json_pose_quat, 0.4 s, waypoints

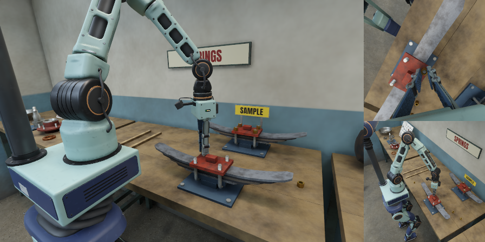R 342 -179 127, 0 0 -100, 68 73 0, 18. Base. Camera -233 -484 431, 79 54 -29, 55 -83 -6
{"arm": {"position": [0.342, -0.179, 0.127], "rotation": [0.001, -0.364, -0.931, -0.001], "gripper": 0.018}, "base": [0.000, 0.000, 0.000]}

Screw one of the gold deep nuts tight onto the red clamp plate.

{"arm": {"position": [0.341, -0.179, 0.127], "rotation": [0.004, -0.731, -0.682, 0.003], "gripper": 0.000}}
